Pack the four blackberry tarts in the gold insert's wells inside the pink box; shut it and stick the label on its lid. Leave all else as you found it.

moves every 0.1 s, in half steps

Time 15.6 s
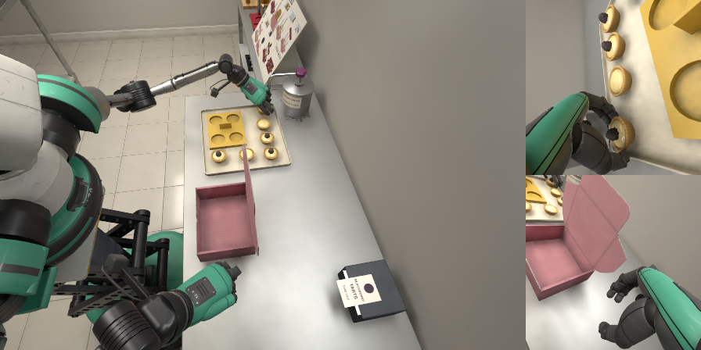C555 R476643283499600509578496563038t515520624i524573625m506574625r490540566l478539560e401616204 L503679461538584539434495575050t515485625i524419626m507420625r490460562l479460556e393657445

L497502501
L493490497t500496499r500499499
L484474488t500495499
L472458474i500503499
L460452462m500503500
L444458459499494502500m500503499
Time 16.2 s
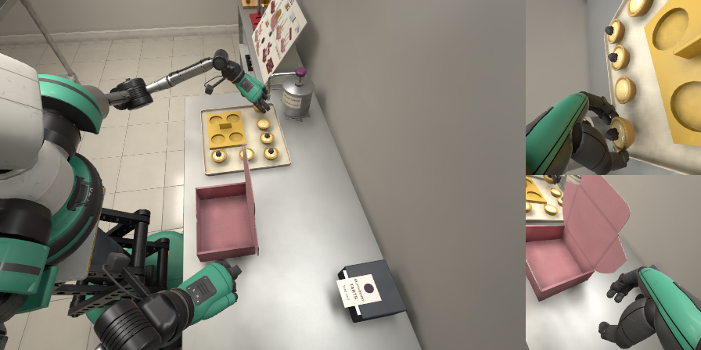C555 R476643283498600508578496563038t515520624i524573625m506574625r490540566l478539560e401616204 L498673457538584539434495575048t515484624i524421625m507421626r491459561l479460555e389656447

L430470461499486502500
L418484464499478502500e419500513
L411494467498476499500e414508504
L421502474498476499500
L439508480499480502500
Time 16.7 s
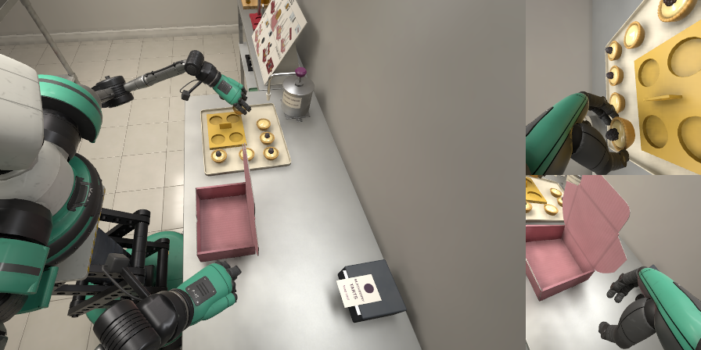C555 R476643283498600509578496563038t515520624i524573625m506574625r490540566l478539560e401616204 L479669448531584544423495564047t515484624i524421625m507422625r491459561l479460555e370656449

L461520489499488502500
L480530495499494502500
L492524498
hold
hold
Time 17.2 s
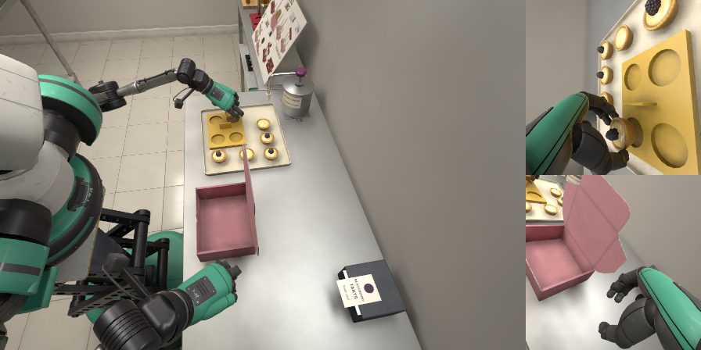C555 R476643283499600508578496563038t515520624i524573625m506574625r490540566l478539560e401616204 L473673447528585546419495559047t515484624i524421625m507422625r491459561l479460555e364660447

hold
L502512501
L503524504
L501528503
L500522500t501497500
Lt500499500i500501500m500501500
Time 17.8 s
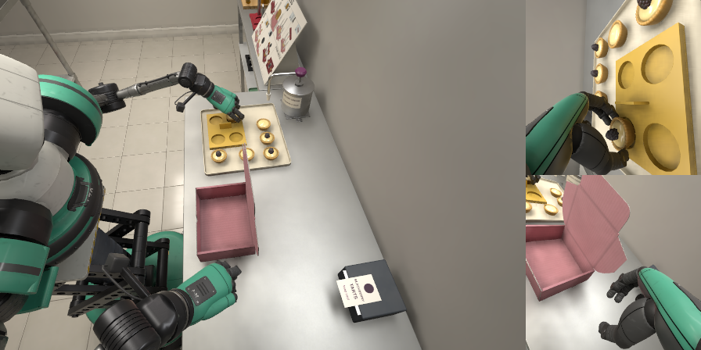C555 R476643283498600508578496563038t515520624i524573625m506574625r490540566l478539560e401616204 L473678447528585545419495559047t515483624i524422625m507422625r491459561l479460555e364661446

L500506500t500501500i500499500m500499500
Lt500501500i501498500m500498500
Lt500502500i501497500m500497500
Lt500503500i501496500m500497500
Lt500505500i501493501m500496500r500500501l500500501
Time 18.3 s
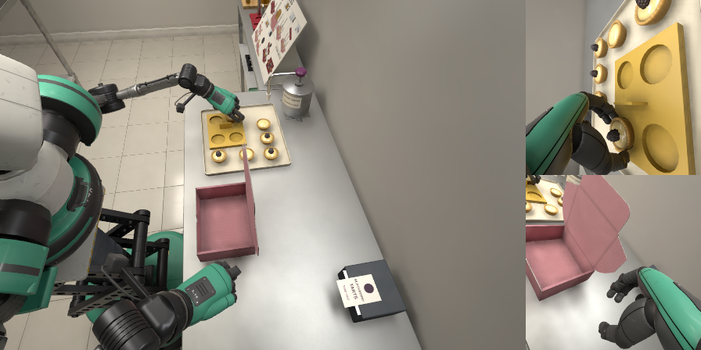C555 R476643283499600509578496563038t515520624i524573625m506574625r490540566l478539560e401616204 L473678447528585545419495559051t515486624i523421624m507419625r491459561l479460555e363661446

Li501492501r500500502l500500502
Lt500503500i501490501r500501503l500501503
Li501491501r500501503l500501503
Li501491500l500501502
Li502491500r499500502
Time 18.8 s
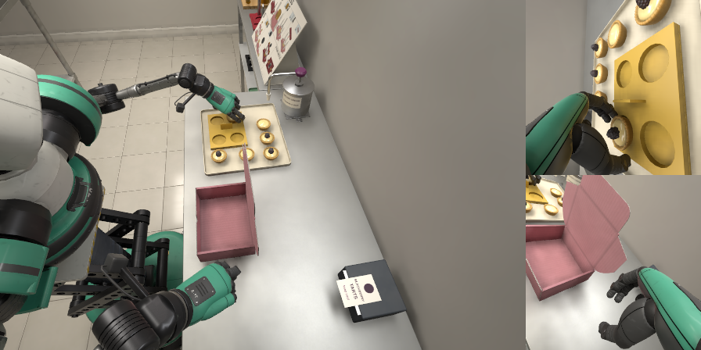C555 R476643283499600509578496563038t515520624i524573625m506574625r490540566l478539560e401616204 L473678447528584545419495559058t515490624i523417625m507416625r491460565l479461559e363661446

hold
hold
Li502493500
hold
L500502500
L500480500i503494500
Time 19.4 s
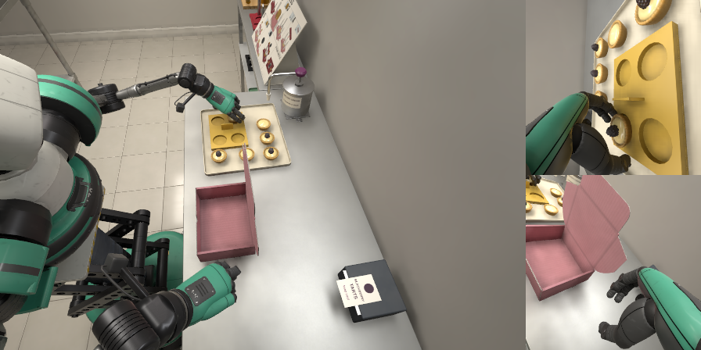C555 R476643283499600508578496563038t515520624i524573625m506574625r490540566l478539560e401616204 L473678447528585545419495559061t515490624i523413626m507416625r490460566l479461559e363661446

L503456499t500503500i503492499m499497500
L510440493499500502500i501499499
L518448486494500504500i499504500
L534468474485498508500i498506500m500499500
L552488465478498514500
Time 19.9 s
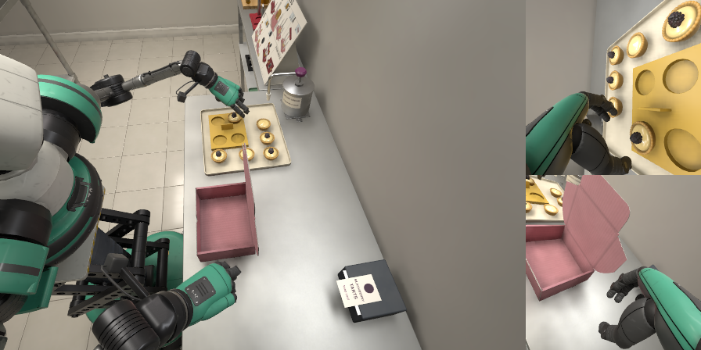C555 R476643283499600508578496563038t515520624i524573625m506574625r490540566l478539560e401616204 L478667443524588540419496559065t515493624i524412625m506413625r490460566l479461559e371655450

L567498456473498516500i499502500
L574502451470498517500
L578502446468498516500
L579500444468498516500
L576500445468498516500
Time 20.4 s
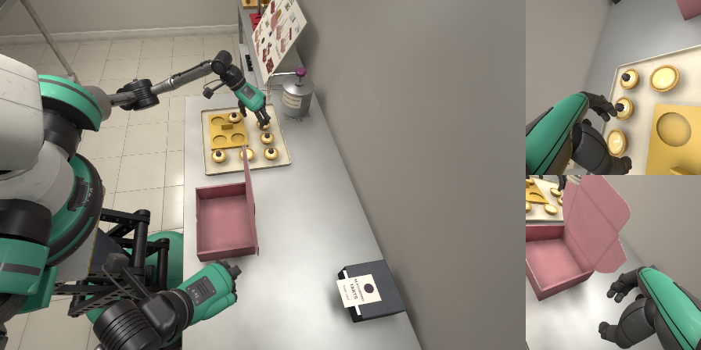C555 R476643283499600508578496563038t515520624i524573625m506574625r490540566l478539560e401616204 L494669431510598518418498558065t515493624i524413625m506413625r490460566l479461559e396655445

L572502450471498515500
L556502460477498511500
L539502474485500508500
L518500486492500503500
hold
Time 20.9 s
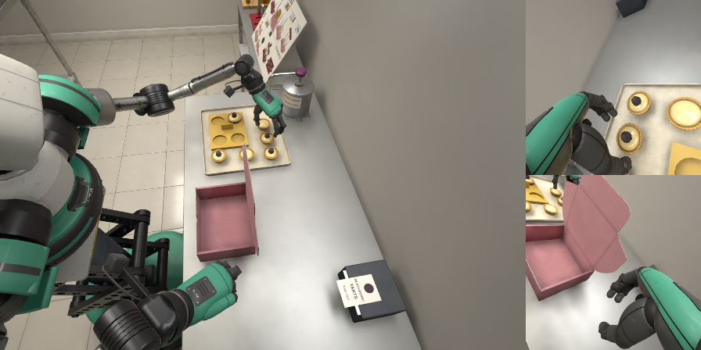C555 R476643283499600508578496563038t515520624i524573625m506574625r490540566l478539560e401616204 L506669421500600500418500558065t515493624i524413625m506413625r490460566l479461559e412654436

hold
hold
hold
hold
L502516501
L503534499
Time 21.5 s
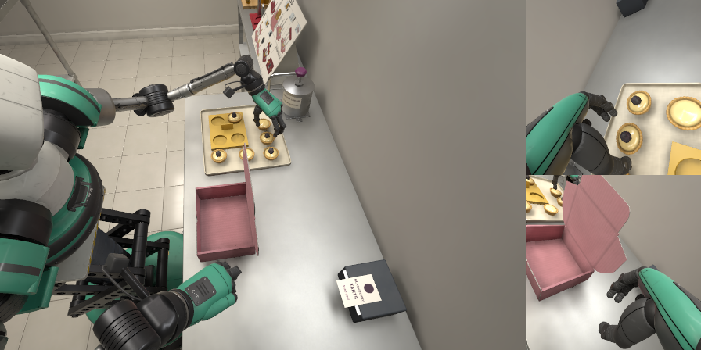C555 R476643283499600508578496563038t515520624i524573625m506574625r490540566l478539560e401616204 L506671421500600500418500557065t515493624i524413625m506413625r490460566l479461559e412654436

L501544498
L500540500
L500534500
L500528500
L500516500
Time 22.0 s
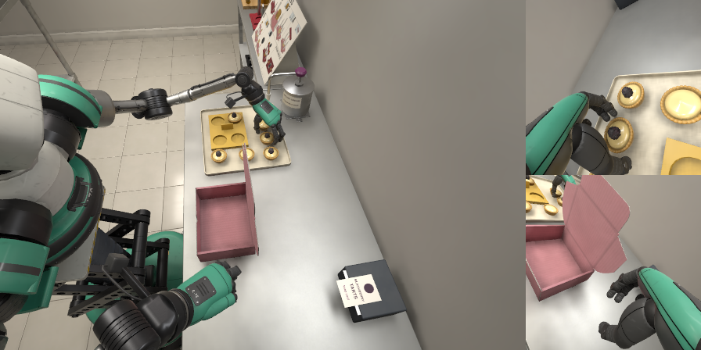C555 R476643283499600508578496563038t515520624i524573625m506574625r490540566l478539560e401616204 L506680421500600501418500557065t515493624i524413625m506413625r490460566l479461559e409658435

L500506500
hold
Lt500497500i500504500m500503500
Lt500491500i500509500m500508500
Lt500498500i500501500m500501500
Lt500495500i500502500m500502500r500500498l500500499
Lt500496500i500502500m500502500r500500497l500500498
